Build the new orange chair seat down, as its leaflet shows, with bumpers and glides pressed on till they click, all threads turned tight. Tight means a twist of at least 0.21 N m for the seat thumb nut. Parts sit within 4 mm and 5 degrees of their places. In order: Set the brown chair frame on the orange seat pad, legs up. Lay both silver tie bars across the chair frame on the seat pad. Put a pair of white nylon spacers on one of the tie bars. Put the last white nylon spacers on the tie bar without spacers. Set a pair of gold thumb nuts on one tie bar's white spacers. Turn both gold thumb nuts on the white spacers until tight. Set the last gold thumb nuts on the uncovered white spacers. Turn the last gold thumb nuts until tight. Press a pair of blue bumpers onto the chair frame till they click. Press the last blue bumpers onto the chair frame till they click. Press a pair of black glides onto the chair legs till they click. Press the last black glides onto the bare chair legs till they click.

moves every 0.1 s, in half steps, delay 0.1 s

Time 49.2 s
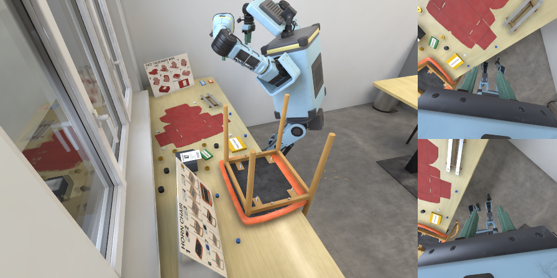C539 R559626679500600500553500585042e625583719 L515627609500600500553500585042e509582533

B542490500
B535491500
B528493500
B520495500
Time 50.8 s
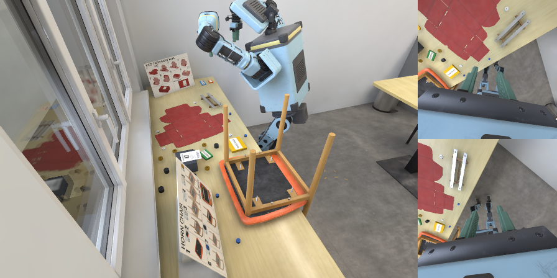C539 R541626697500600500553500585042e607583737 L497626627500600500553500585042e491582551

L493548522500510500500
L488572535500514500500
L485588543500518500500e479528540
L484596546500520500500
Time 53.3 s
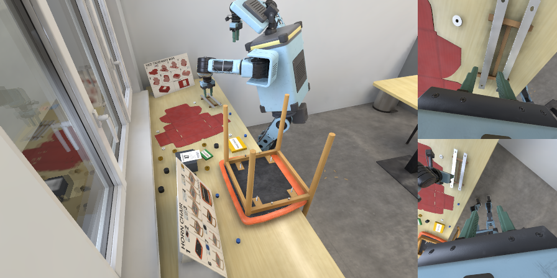C539 R541626697500600500553500585042e607583737 L484721666500600500591500543042e483632597

L500542500
L500554500500498497500
L500552500
L500544500e509524510
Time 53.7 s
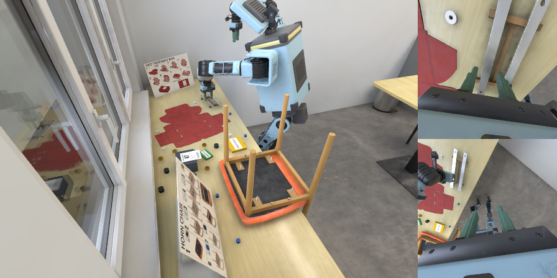C539 R541626697500600500553500585042e607583737 L483730666501600500590499543042e484638598

L500534500
L501520501
hold
hold
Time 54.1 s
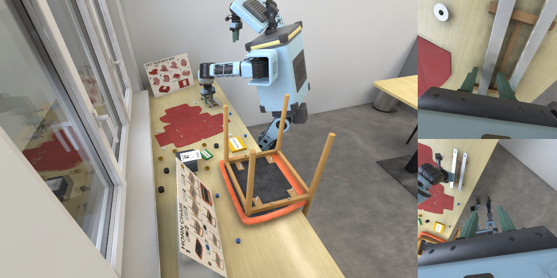C539 R541626697500600500553500585042e607583737 L484736666501600500590499543042e486643600

hold
L499502499500500503460
L499504499500502503460
L500502500500502500468
L500502500500500500500
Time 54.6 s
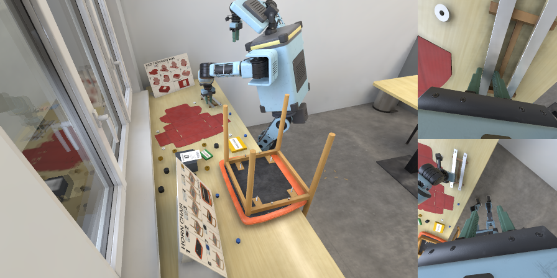C539 R541626697500600500553500585042e607582737 L483737666500600500590500543021e486642600

hold
hold
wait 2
R490516495500504500500 L500478500
R479536489500508500500 L500454500
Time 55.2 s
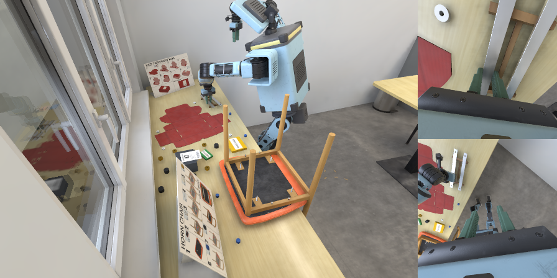C539 R541626697500600500553500585042e607583737 L483737666500600500590500543021e486643600

R470556484500510500500 L497436503
R463568479500512500500 L500430500e488452489
R459576478500514500500 L500418500e488444487
R458580476500516500500 L500410494500498500500e488442481
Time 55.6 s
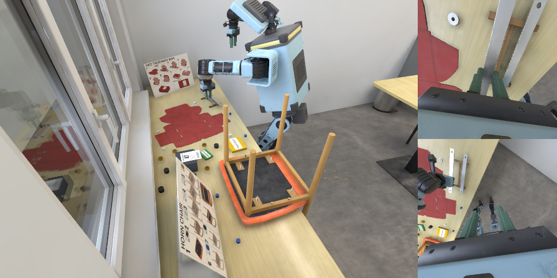C539 R535638694500600500559500581042e600585737 L483724666499600500590500543021e484634597

R456580475500516500500 L507406481500492500500e486438467
R456580475500516503500 L514408458499486499500e485436449
R456582475500516503500 L519410446499482499500e487436440
R458580476500516500500 L522412443500480500500e490438437
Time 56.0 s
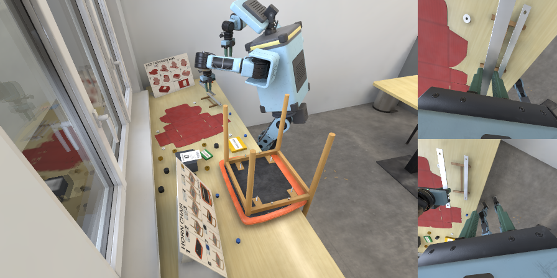C539 R526655689500600500568500573042e588590734 L485705661499600500588501548021e481621590

R456582477500516500500 L521414442500478500500e494442436
R456582477500516500500 L520412445499478499500e498444435
R456578475500516503500 L517406450499480499500e504444438
R458582476500516503500 L519408452499480499500e509448447
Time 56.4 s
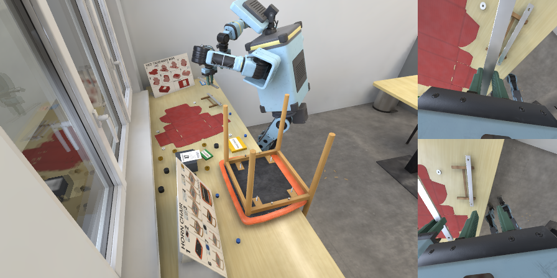C539 R516673683501600500577499564042e575598729 L490685649499600501579500561021e480608576

R456580477501516501500 L515404457499480499500e512450447
R458578476500516500500 L514402461500482500500e514452453
R458582476500516500500 L511402464499484499500e517456456
R459580478499516501500 L510398469499484499500e520456459
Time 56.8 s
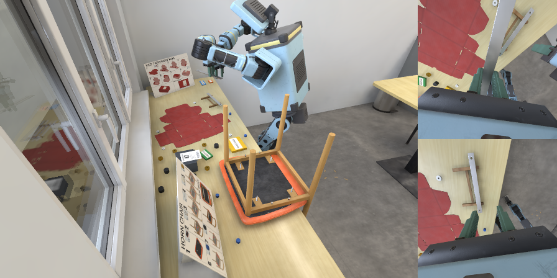C539 R507691678501600500584499554042e564608721 L493664639499600500570500572021e482597564

R464578481500512503500 L512396471500482500500e524454463
R473578484501510501500 L510398469500482500500e525458468
R481572490 L510402472500486500500e525462470
R490570495500504500500 L509414474499486499500e521470476
